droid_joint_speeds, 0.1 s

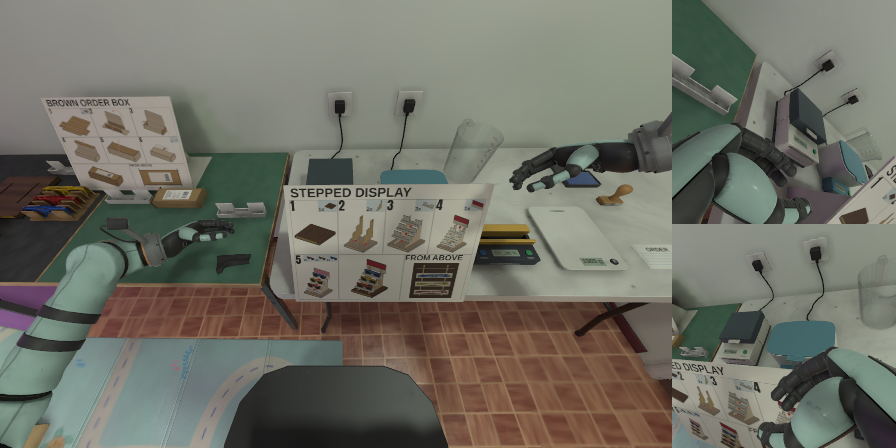R joints 19 85 8 108 146 -87 82, 423 -324 1069, -29 82 -49, 87 1 -50, 22, tips 12 22 104, 18 56 105, 3 57 105. L joints 1 46 5 113 121 -60 71, 431 218 931, 0 -100 0, -87 0 50, 22, tips 13 -22 104, 18 -57 105, 3 -57 105. Torso joints 219. Base. Head 0 45. Camera 152 -28 1336, 59 2 -81, 0 -100 -2

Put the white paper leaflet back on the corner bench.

[-1.28, -0.71, 0.85, 0.02, -0.24, 0.35, -0.44, 0.73, 0.000, 0.000, 0.000, 0.000, 0.000, 0.000, 0.000, 0.000, 0.000, -0.12, -0.13, -0.24, 0.40, -0.53, 0.35, 0.18, 0.72, 0.000, 0.000, 0.000, 0.000, 0.000, 0.000, 0.000, 0.000, 0.000, 0.000, 0.000, 0.000, 0.00, 0.00, 0.00]
